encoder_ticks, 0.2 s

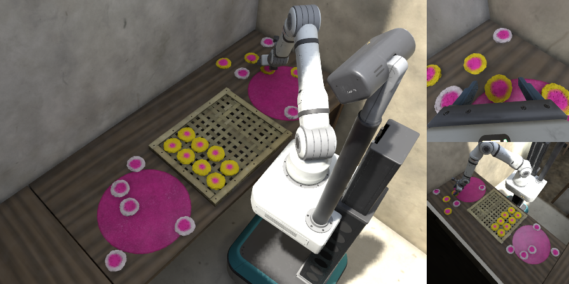R joints 46 51 104 5 -17 -4, 523 -488 52, 45 -50 -74, -74 -67 1, 90. Torso joints 544. Base. Camera -155 822 1360, 36 -47 -80, -79 -62 1
2571,2626,3236,2108,1850,2001,90,544,0,0,2048

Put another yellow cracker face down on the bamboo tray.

2571,2663,3249,2088,1750,2023,87,544,0,0,2048
